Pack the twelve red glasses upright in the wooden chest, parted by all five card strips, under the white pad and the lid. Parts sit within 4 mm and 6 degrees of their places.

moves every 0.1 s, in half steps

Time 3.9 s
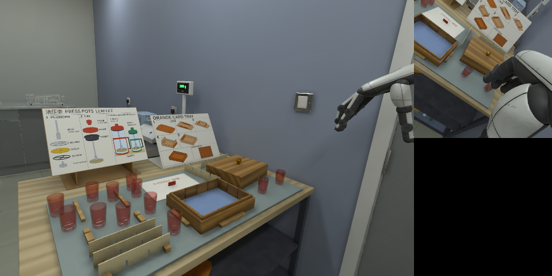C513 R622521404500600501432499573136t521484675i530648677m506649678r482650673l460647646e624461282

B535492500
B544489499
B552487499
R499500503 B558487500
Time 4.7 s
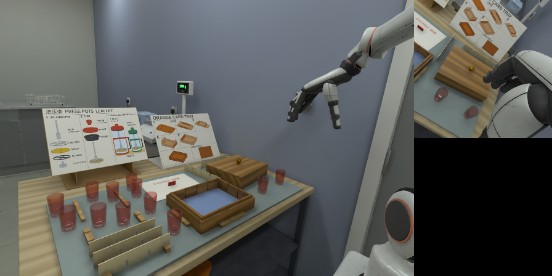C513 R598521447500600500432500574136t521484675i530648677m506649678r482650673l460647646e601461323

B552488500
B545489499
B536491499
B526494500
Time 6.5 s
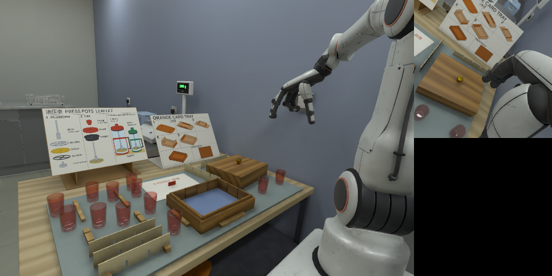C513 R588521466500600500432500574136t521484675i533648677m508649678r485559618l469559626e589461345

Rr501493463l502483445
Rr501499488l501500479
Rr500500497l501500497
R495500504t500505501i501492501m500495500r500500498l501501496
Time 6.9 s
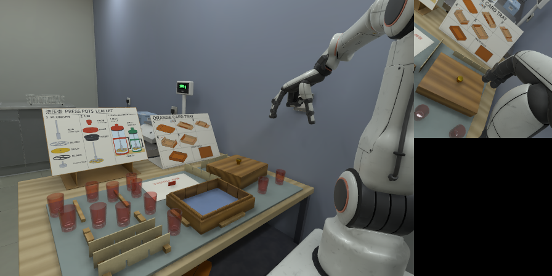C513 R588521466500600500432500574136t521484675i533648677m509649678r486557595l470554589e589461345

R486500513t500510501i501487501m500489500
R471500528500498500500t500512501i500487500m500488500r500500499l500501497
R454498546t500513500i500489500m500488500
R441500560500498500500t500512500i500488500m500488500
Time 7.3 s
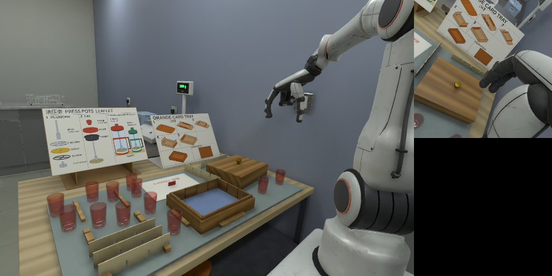C513 R580521473500600500432500573109t522501677i534630678m508633678r486557594l470556585e590461350

R432500569t500512500i500488500m500488500
R429500572503498501500t500513500i500488500m501488500
R429498572503496501500t500512500i500488500m501488500
R429498572t500511500i500488500m500488500
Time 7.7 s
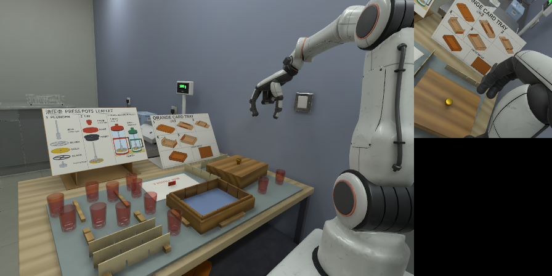C513 R565521489501600499430502571077t522516677i534613678m509617678r486557594l469556585e591462365

R427500573503498503500t500510500i500488500m500488500
R429504572503496503500t500510500i500488500m500488500
R430508574t500509500i500488500m500488500
R430512574503498501500t500509500i500488500m500488500
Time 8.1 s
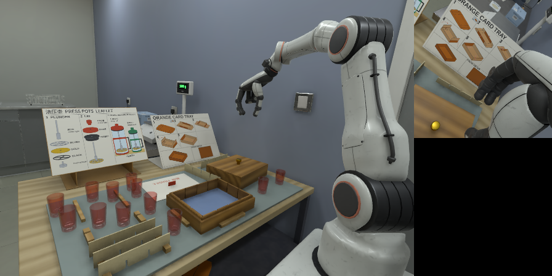C513 R549523506501600498428501570049t522529677i534597678m509601678r486557594l469556585e587467383

R430520569503496501500t500510500i500487500m500488500
R431528567503496503500t500510500i500488500m500488500
R435538567503496503500t500511500i500494500m500489500
R440548563505496502500t500511500i500497500m500494500
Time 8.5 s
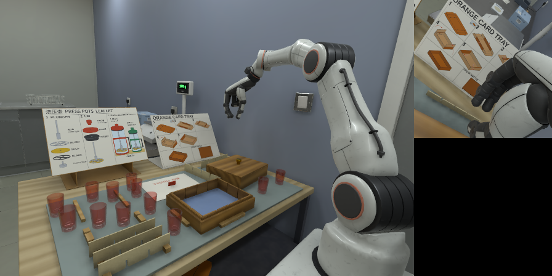C513 R534530521501600498426502567022t522542677i534585678m509586678r486557594l469556585e581478401

R444558557t500502499i500498499m500498499
R448568551t501512496i499492497m499493497r500501498l501500498
R456578545503500501500t500503500i500499500m500499500r500501500l501500500
R464584537t499500501i500502501r500500501
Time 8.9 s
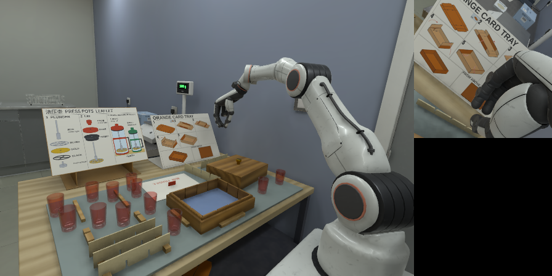C513 R523546532501600499426501567011t522550675i533581677m509582677r486557593l470556584e576489413

R471590530t499498502
R477594523t500507498i499497499m500496499r500500499l500500499
R484598518t500501500i500501500m500500501r499500500l500499500
R490594511m500501500r500500501l500499500
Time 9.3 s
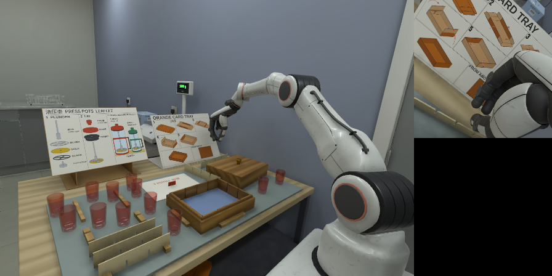C513 R518567537501600499426501567010t521551676i533582678m509582678r486557593l470555585e572497419

R495586504r500500501l500500501
R500572500t500499501m500501500
R502552499
R502532499
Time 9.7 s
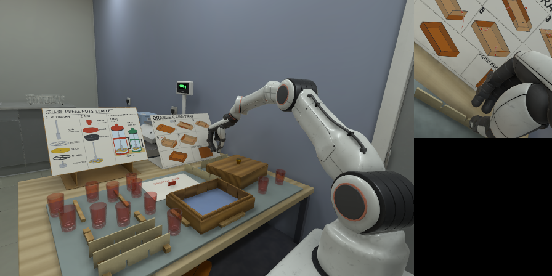C513 R517582538500600500426500567013t521549677i533584678m509584678r486557594l469555585e572500421

R502514499l501500499
hold
hold
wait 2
R500496496
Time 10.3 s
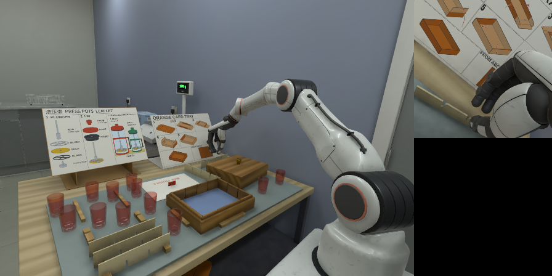C513 R518583538500600500426500567013t521549677i533584678m509584678r486557594l470555585e572500421

R500494496
hold
hold
hold
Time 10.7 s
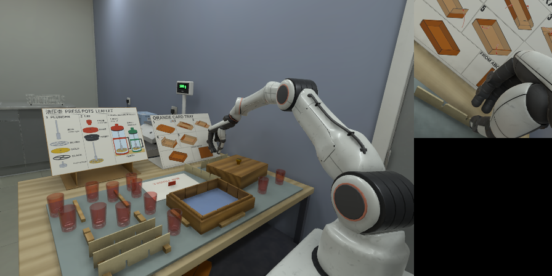C513 R518582537500600500426500567013t521549677i533584678m509584678r486557594l470555585e572500421

R501508497
R501516497
R501524497
R499526498
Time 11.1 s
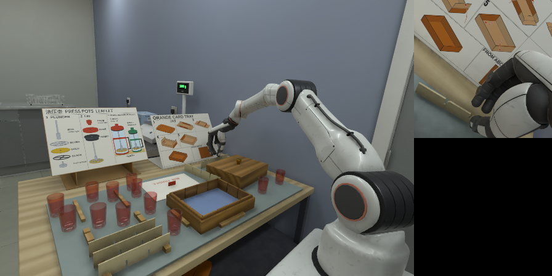C513 R518587537500600500426500567013t521549677i533584678m509584678r486557594l470555585e572501421

R498528496501498502500
R499528498t500504500i500498500m500497500
R501526497t500506500i500496500m500495500
R501520497t500506500i500495500m500495500
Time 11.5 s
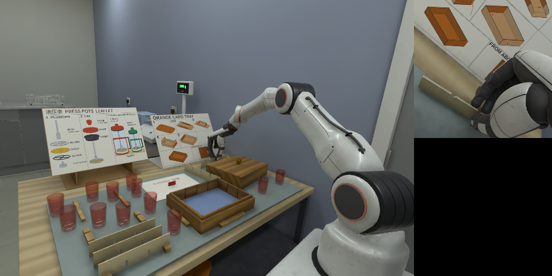C513 R517593537500600500425500566006t521553677i534581678m509580678r486557594l470555585e572503422

R499508498t500506500i500495500m500495500
Rt500505500i500495500m500495500
Rt500501500i500495500m500499500
Rt500505498i500498499m500498498r500500499
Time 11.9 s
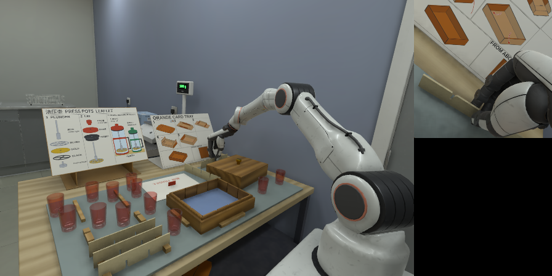C513 R517594537499600500425499566000t521555678i534576679m509577678r486557594l470555585e571503423

R501496497t501512495i499497498m499495497r500500496l500501497
R501484497t502516494i498496497m499494497r500500496l501500496
R501468497t501513496i498494498r500500496l501501496
R501444497r500500496l501501496
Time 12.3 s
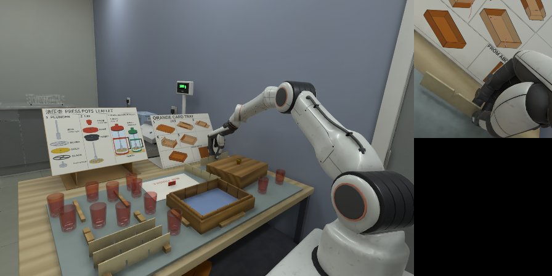C513 R517589537499600500425499566000t521558676i533577678m509577678r486557589l470556580e572502422

R502428495t501513496i499493498r500500496
R502418488t502515495m500493497r500501496l500501497
R503416481r500501496l500501497
R504416474t502516494i498493497r500501496l500501497
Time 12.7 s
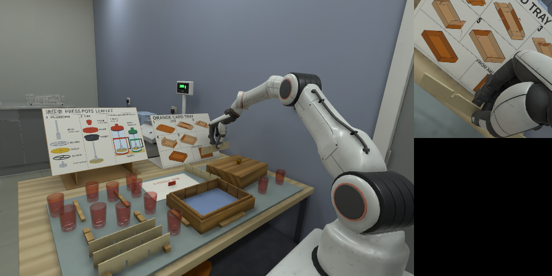C513 R518572535499600501425499566000t522558677i534577678m509577678r486558584l470558576e573496418

R507420466t502518493i498492496m499492496r500501496l500501497
R510428457m499491496l500501497
R510434448i498491497r499502498l500501498
R513440434497502499500
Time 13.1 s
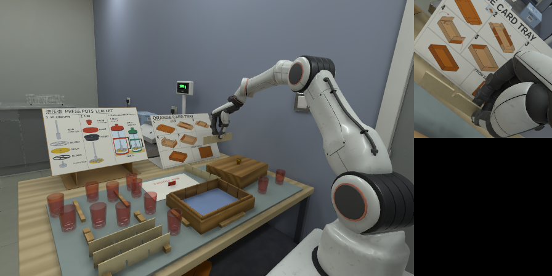C513 R520557525499600501425499567000t522558676i533577678m509577678r486559580l469559573e575485408

R515448424498504501500
R517460412500504500500r500502499
R520470404500504500500
R520480400500504500500
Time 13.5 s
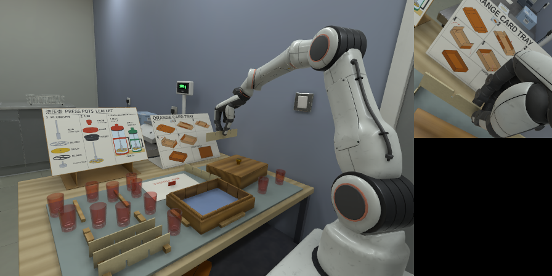C513 R524549506498600502428497569000t521558676i533577678m509576678r486561579l469559572e579471390

R521488397498504501500
R521496397497504499500
R519498398497504499500
R519500398497504499500
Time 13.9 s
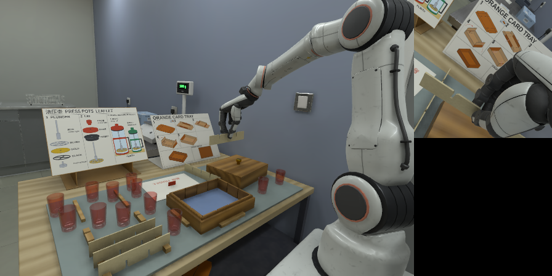C513 R528548484498600503431496572000t521558676i533577678m509576678r486561579l469559572e585463368

R521500397498504501500
R524500398
R522500399497502499500
R519500398497504499500
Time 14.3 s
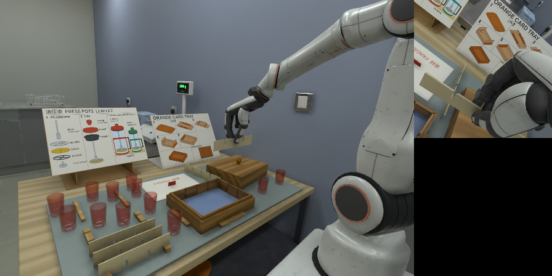C513 R533548462497600504433495574000t521558676i533577678m509576678r486561579l469559572e591461346

R520500400497504499500
R521500406497502499500
R518500416497502499500
R511504441497502499500
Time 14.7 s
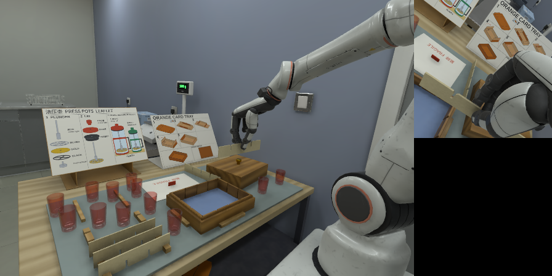C513 R537548443497600504435494576000t521558676i533577678m509576678r486561579l469559572e599464325

R507506466
R503506486t501518494
hold
R500500500
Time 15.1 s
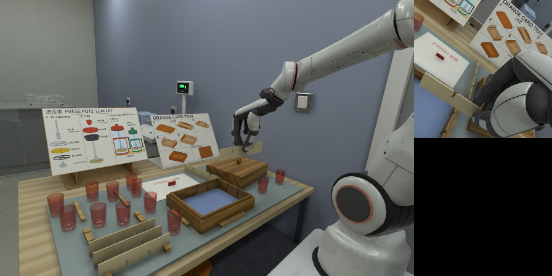C513 R537549440497600503435496576000t521558676i533577678m509576678r486561579l469559572e600466321

hold
hold
hold
R501500502
hold
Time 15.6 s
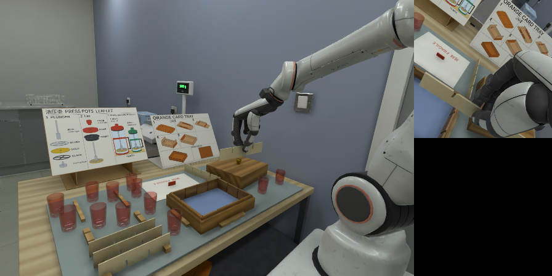C513 R537549440497600503435496576000t521558677i533577678m509576678r486561579l469559572e600466321

R501500502
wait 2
B500501500
B500509500
B500524500
